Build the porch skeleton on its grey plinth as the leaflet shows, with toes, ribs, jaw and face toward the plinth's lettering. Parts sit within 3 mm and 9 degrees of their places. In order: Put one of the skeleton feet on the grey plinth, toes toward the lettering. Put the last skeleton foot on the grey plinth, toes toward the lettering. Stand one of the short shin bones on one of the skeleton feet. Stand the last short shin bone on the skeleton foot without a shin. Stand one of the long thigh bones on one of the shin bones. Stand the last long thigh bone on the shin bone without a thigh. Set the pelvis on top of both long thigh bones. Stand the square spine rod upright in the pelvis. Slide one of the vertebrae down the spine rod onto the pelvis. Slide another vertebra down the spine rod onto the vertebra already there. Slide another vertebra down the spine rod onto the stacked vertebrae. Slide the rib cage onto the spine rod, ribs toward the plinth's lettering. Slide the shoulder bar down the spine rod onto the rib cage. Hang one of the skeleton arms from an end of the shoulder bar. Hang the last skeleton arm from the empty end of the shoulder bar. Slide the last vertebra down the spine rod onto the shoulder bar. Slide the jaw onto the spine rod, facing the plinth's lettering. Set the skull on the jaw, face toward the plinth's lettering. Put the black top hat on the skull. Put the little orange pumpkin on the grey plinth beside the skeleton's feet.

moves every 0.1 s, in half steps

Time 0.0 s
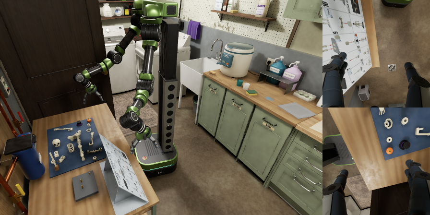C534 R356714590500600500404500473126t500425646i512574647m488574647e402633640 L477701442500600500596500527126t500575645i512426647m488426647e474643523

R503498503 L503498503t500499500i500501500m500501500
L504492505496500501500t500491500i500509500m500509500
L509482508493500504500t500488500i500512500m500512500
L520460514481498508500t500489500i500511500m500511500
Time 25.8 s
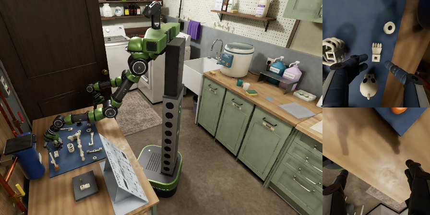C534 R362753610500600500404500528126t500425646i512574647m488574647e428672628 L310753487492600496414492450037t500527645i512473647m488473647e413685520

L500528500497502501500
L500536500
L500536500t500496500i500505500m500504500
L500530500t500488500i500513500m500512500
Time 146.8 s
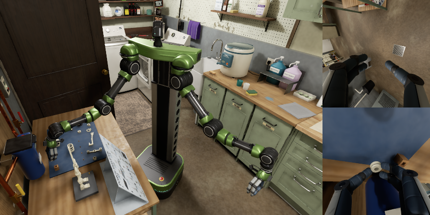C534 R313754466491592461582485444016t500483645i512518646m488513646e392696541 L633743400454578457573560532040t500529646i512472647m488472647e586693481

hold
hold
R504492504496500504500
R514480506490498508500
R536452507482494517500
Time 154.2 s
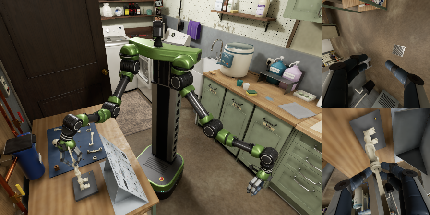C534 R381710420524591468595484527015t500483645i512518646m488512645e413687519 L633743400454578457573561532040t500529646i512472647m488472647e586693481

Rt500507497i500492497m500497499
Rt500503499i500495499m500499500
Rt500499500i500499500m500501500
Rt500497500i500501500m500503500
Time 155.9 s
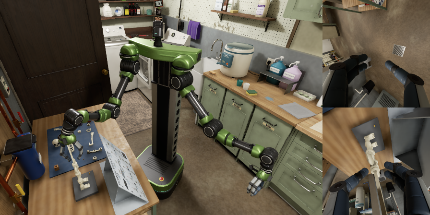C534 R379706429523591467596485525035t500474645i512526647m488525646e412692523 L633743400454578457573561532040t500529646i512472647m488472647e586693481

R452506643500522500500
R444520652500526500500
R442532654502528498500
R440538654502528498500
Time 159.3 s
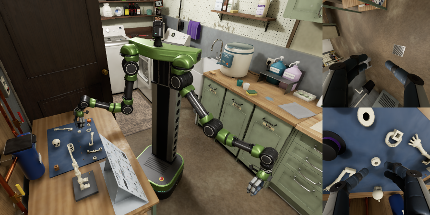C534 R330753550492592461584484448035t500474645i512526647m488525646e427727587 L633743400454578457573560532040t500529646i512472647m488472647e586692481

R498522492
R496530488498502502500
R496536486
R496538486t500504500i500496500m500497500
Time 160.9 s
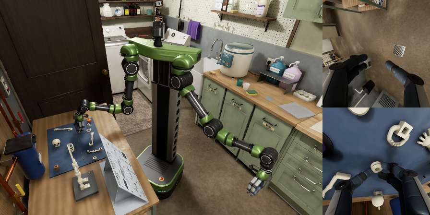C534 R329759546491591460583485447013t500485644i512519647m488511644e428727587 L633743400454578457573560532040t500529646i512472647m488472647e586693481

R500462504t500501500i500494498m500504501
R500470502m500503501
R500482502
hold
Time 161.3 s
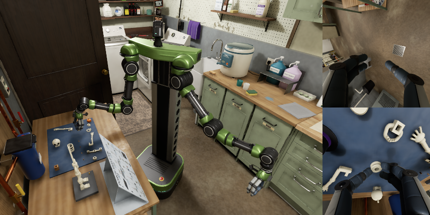C534 R329754546491591460583485447016t500483645i512518646m488514645e426726586 L633743400454578457573560532040t500529646i512472647m488472647e586692481

hold
hold
hold
R502488494500498500500
R507472480500496500500
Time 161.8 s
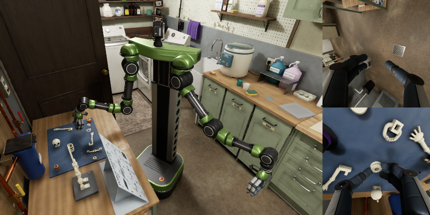C534 R330753545491591460584485447016t500483645i512518646m488514645e426726586 L633743400454578457573560532040t500529646i512472647m488472647e586692481

R519444455500490500500
R528420431500484500500
R537398407500480500500
R543386393500476498500t500504499
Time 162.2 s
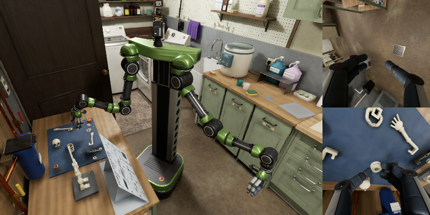C534 R334740533494592460588486455016t500483645i512518646m488514645e423725583 L633743400454578457573560532040t500529646i512472647m488472647e586692481

R547382385498476498500t500505499i500493498m500499500
R549382383498474498500t500506498m500498500
R551384379498474498500t500506498i500492498
R551386377500472498500t500507497i500490497m500497499
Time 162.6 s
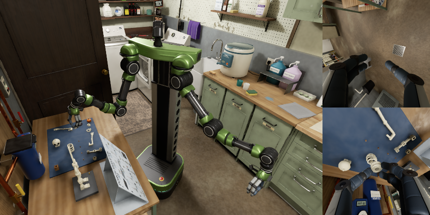C534 R343720513501591459594485468015t500484645i512519647m488512645e414722572 L633743400454578457573560532040t500529646i512472647m488472647e586693481

R550388375500472498500t500508497m500497499
R550392375500472498500t500506498m500498499
R552396372498472498500t500505499i500490497m500501500
R554398370498472500500t500501500i500493498m500503501
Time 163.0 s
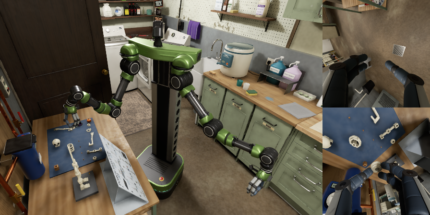C534 R351703492508592460597485483014t500484645i512519647m488511644e405713556 L633743400454578457573560532040t500529646i512472647m488472647e586693481

R554400368498472500500m500504501
R554404366500472500500i500494498
R556408364500472498500
R556412360498470498500
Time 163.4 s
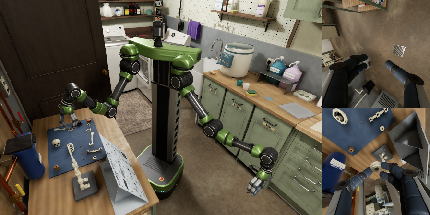C534 R361687469514592463599484499016t500483645i512518647m488514645e402701538 L633743400454578457573560532040t500529646i512472647m488472647e586693481

R558416358498470500500
R558420358498470500500t500504499i500494498m500499500
R560426356498470500500t500505498i500493498m500498500
R560432354498470500500t500506498i500492498
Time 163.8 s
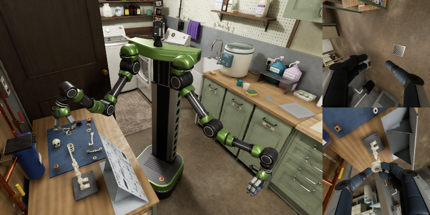C534 R370675445521592466597484516015t500483645i512518647m488513645e403685522 L633743400454578457573560532040t500529646i512472647m488472647e586693481

R558444358498470500500t500507497i500491497m500497499
R554460370498472500500t500508497i500490497m500497499
R541480399498478500500
R530498429496484500500i500489496m500498499
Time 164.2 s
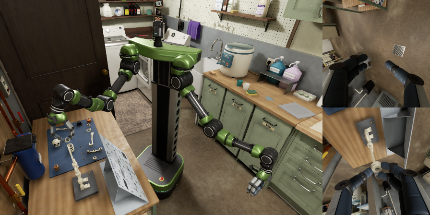C534 R379668424526592470594484531013t500484644i512518647m488511644e407668511 L633743400454578457573560532040t500529646i512472647m488472647e586693481

R515506462i500488496
hold
Rt500506499i500489497m500500501
Rt500502500i500492498m500503502
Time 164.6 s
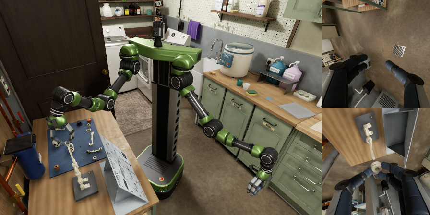C534 R381669420527591469593484534013t500484645i512518647m488510644e408665509 L633743400454578457573560532040t500529646i512472647m488472647e586693481

Rt500501500i500493498m500504502
hold
Rt500503499
hold
R498496506
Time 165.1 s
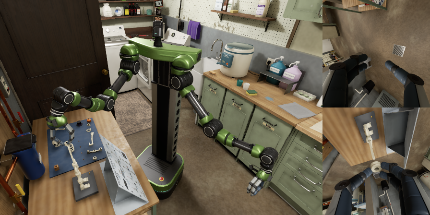C534 R381669420527591469593484534016t500483645i512518647m488513646e408666509 L633743400454578457573560532040t500529646i512472647m488472647e586693481

hold
hold
hold
hold
R498504504
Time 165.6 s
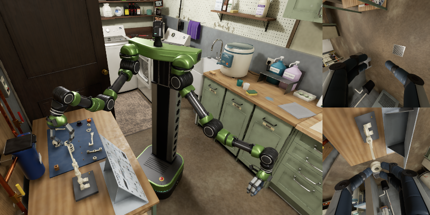C534 R381669420527591469593484534016t500483645i512518647m488513646e408666509 L633743400454578457573560532040t500529646i512472647m488472647e586693481

R498508504
R498512504
R498512504
R500514504
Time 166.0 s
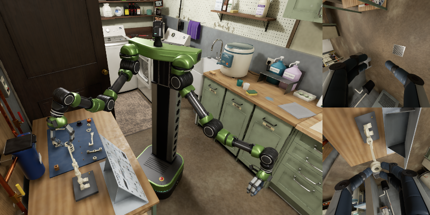C534 R380671420527591469593484534016t500483645i512518647m488513646e408667510 L633743400454578457573560532040t500529646i512472647m488472647e586693481

R500514504
R500514504
R498510504
R498508504
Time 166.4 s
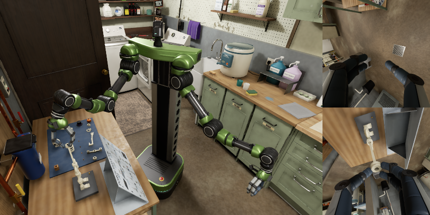C534 R380674420527591469593484534016t500483645i512518647m488513646e408669510 L633743400454578457573560532040t500529646i512472647m488472647e586693481

R498506504
R500508504
R500508504
R500510502
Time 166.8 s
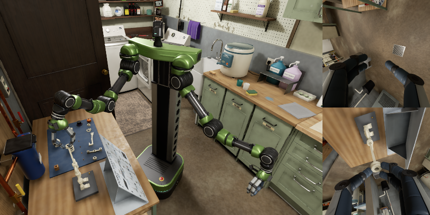C534 R380675421527591469593484534016t500483645i512518647m488513646e408670511 L633743400454578457573560532040t500529646i512472647m488472647e586693481

R500510502
R500508504
hold
hold
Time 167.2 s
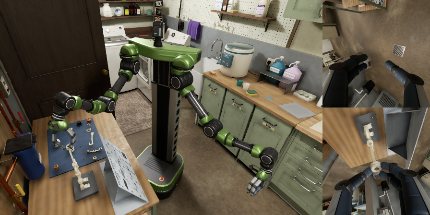C534 R380677420527591469593484534016t500483645i512518647m488513646e408671511 L633743400454578457573560532040t500529646i512472647m488472647e586693481

R498500504
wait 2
R500504502
R500508502
R500516502
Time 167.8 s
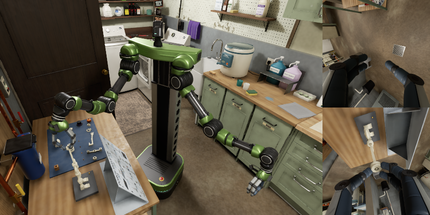C534 R380678420527591469593484534016t500483645i512518647m488513646e408671511 L633743400454578457573560532040t500529646i512472647m488472647e586693481

R500522502
R500530504
R500538504500500500500
R500550504
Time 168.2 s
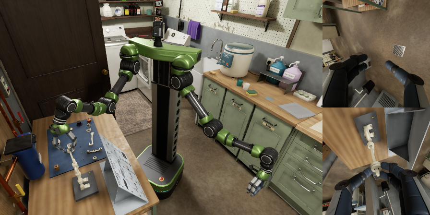C534 R381683420527591469593484534016t500483645i512518647m488513646e409674512 L633743400454578457573560532040t500529646i512472647m488472647e586693481

R500558504
R498562502
R498564504
R498564504
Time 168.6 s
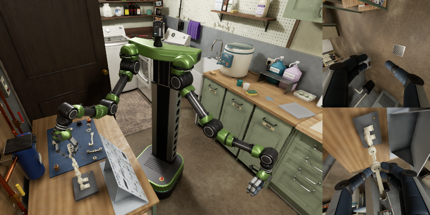C534 R380694420527591469593484534016t500483645i512518647m488513646e410679515 L633743400454578457573560532040t500529646i512472647m488472647e586693481

R500564504
R500558502
R500552504
R500540504
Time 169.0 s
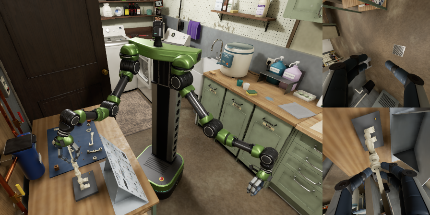C534 R380703420527591469593484534016t500483645i512518647m488513646e411683517 L633743400454578457573560532040t500529646i512472647m488472647e586693481

R500532504
R498520502
R498512502
hold
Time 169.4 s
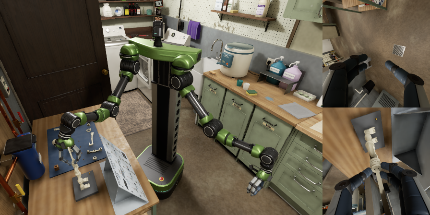C534 R380707420527591469593484534016t500483645i512518647m488513646e411685518 L633743400454578457573560532040t500529646i512472647m488472647e586693481

hold
Rt500504499i500493498m500499500
Rt500505498i500492497m500498499
Rt500506498i500491497
Rt500507498i500490497m500497499
Rt500503499i500495499m500499500
Rt500499500i500499500m500501501
Rt500498500i500501500m500504501
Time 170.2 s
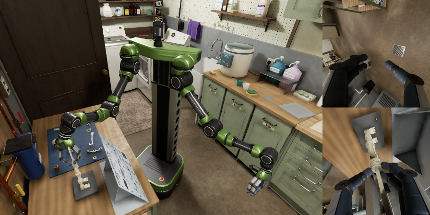C534 R380707420527591469593484534015t500483645i512519647m488512645e411685518 L633743400454578457573561532040t500529646i512472647m488472647e586693481

Rt500497500i500503500m500505501
R500500504t500496500i500504500m500506500
Rt500491500i500508499m500510500
Ri500506500m500510501
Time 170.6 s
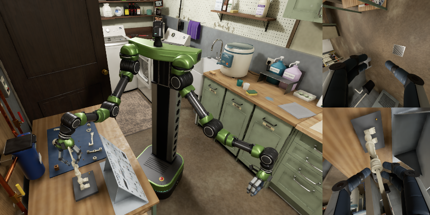C534 R380707420527591469593484534028t500477645i512524647m488519646e411685518 L633743400454578457573560532040t500529646i512472647m488472647e586693481

hold
Rm500505501
hold
R498496508t500499501
R495490518
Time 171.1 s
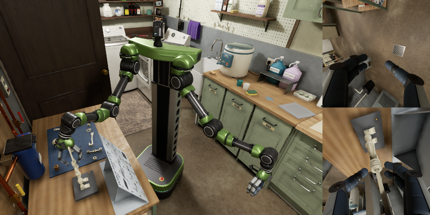C534 R380707420527591469593484534036t500473645i512526647m488526647e411685518 L633743400454578457573560532040t500529646i512472647m488472647e586693481

R491482542t500501501i500499500
R490474574500504500500t500501500
R491486604500506500500
R498514626500510500500
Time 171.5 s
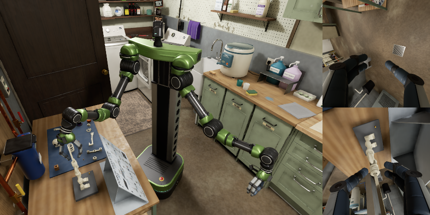C534 R379704430526591469594485532036t500473646i512526647m488526647e411692523 L633743400454578457573560532040t500529646i512472647m488472647e586693481

R502548636502512498500
R506576638502514498500
R506594636502514498500
R506604630500514500500
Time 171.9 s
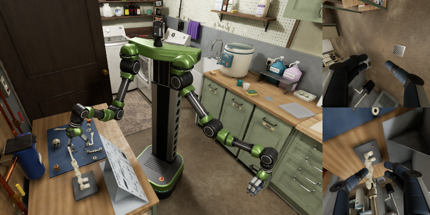C534 R379714452524591467596484525035t500473646i512526647m488526647e415708540 L633743400454578457573561532040t500529646i512472647m488472647e586693481

R508612624500512500500
R507618618502512500500
R507622606502510500500
R508626586502510500500
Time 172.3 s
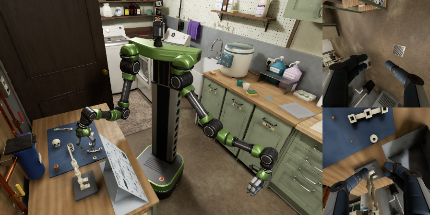C534 R380734471521591465597484518035t500473646i512526647m488526647e423721560 L633743400454578457573561532040t500529646i512472647m488472647e586693481

R508616562
R509596536500504500500
R505564518
R502534506
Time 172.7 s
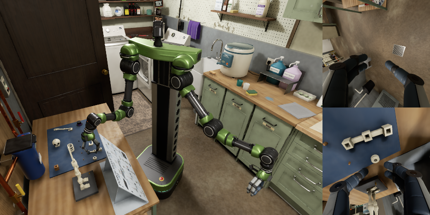C534 R382750479520592465598484515035t500473646i512526647m488526647e429725571 L633743400454578457573561532040t500529646i512472647m488472647e586693481

hold
hold
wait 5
R500498500
hold
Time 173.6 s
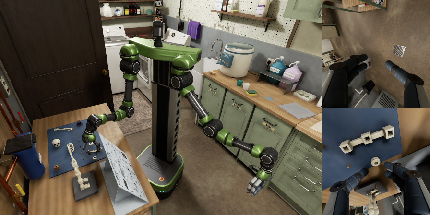C534 R382752479520592465598484515035t500473646i512526647m488526647e429725572 L633743400454578457573560532040t500529646i512472647m488472647e586693481

R500500502
hold
hold
R500504500
R502510498
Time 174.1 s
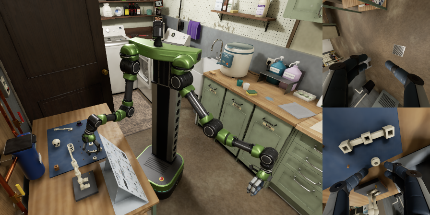C534 R382753478520592465598484515035t500473646i512526647m488526647e429725572 L633743400454578457573560532040t500529646i512472647m488472647e586693481

R504520494
R506530492
R506536490
R508536488t500504500i500495500m500495500
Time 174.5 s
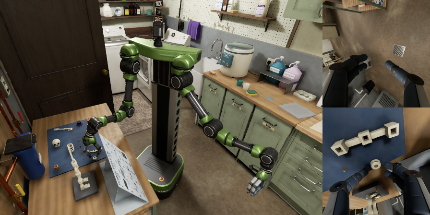C534 R383758477520592465598484515035t500473646i512526647m488526647e430725572 L633743400454578457573560532040t500529646i512472647m488472647e586693481

R506530490t500512500i500488500m500488500
R504522494t500503499i500497499m500497499
R502512498t500502500i500497500m500497500
Rt500501500i500499500m500497500
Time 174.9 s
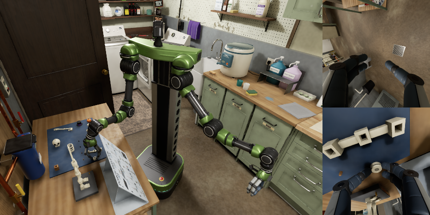C534 R384761475520592465598485515022t500480645i512520647m488520646e430725572 L633743400454578457573561532040t500529646i512472647m488472647e586693481

Rt500505499i500495499m500495499
R500504500500500498500t500509498i500492498m500492498
Rt500511496i500490497m500492497
R502502502
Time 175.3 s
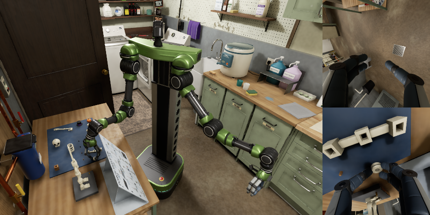C534 R383761475520591465598484515014t500484644i512518647m488512645e430725572 L633743400454578457573560532040t500529646i512472647m488472647e586693481

R502496504i500490497
R502486504t500508498
R500474502i500489496m500499500
R500462502t500504499i500491497m500502501
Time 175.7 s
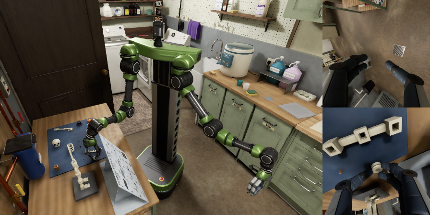C534 R384759475520591465598484515013t500485644i512518647m488511644e430725571 L633743400454578457573560532040t500529646i512472647m488472647e586693481

R500462502
R500470502m500501500
R500480502t500501500i500494498m500502501
hold
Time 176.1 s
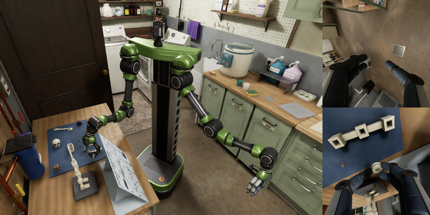C534 R384754475520591465598484515015t500483645i512518647m488512645e429724570 L633743400454578457573560532040t500529646i512472647m488472647e586693481

hold
Rt500503499
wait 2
R486488502
R472472503
